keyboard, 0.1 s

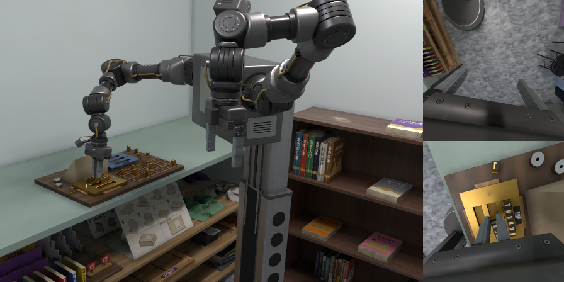R -437 687 1693, -7 99 -10, -80 0 60, 14. L 39 342 995, 0 100 0, 47 0 -88, 110. Base. Camera 762, 1 30 95, 100 -4 0

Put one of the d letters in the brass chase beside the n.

R> d1 f4 w1 x14
